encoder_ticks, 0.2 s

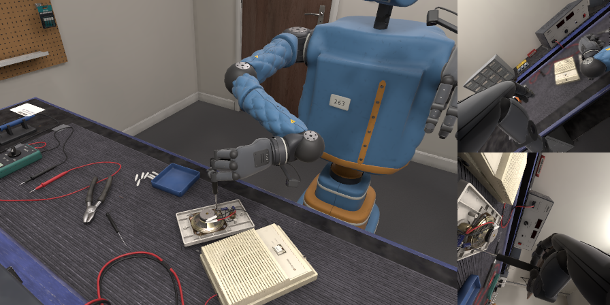R joints 92 10 -100 78 7 -113 35, 655 -187 138, 15 -95 -26, 97 8 25, 0, tips 17 34 108, 25 55 109, 6 45 64, -14 43 56. L joints 114 51 -67 125 85 -103 71, 438 202 280, 0 0 -100, -100 0 0, 96, tips 17 13 122, 29 -106 123, 6 -107 125, -18 -107 121. Torso joints 328. Camera 1105 159 548, -69 -46 -55, -55 83 0
3098,2160,908,2932,2125,766,2443,0,17,34,108,25,55,109,6,45,64,-14,43,56,3350,2624,1286,3467,3011,871,2856,96,17,13,122,29,-106,123,6,-107,125,-18,-107,121,328

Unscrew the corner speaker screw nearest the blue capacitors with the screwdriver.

3111,2205,884,3017,2114,806,2453,0,21,48,101,24,41,99,6,45,64,-13,43,56,3351,2623,1286,3466,3012,870,2856,96,17,13,122,29,-106,123,6,-107,125,-18,-107,121,328
